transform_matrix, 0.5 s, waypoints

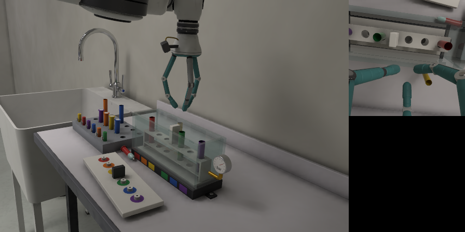R 572 -427 183, 1 1 -100, 61 79 1, 27, tips 0 -20 200, 17 10 199, -17 10 199. Base. Camera -109 -895 411, 77 56 -30, 60 -80 5
matrix: -0.792 0.611 0.006 0.572 0.611 0.792 0.008 -0.427 0.000 0.010 -1.000 0.183; gripper: 0.027; thumb: 0.000 -0.020 0.200; index: 0.017 0.010 0.199; middle: -0.017 0.010 0.199
base: 0.000 0.000 0.000

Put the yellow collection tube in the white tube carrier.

matrix: -0.528 0.849 -0.002 0.633 0.849 0.528 -0.004 -0.382 -0.003 -0.004 -1.000 0.142
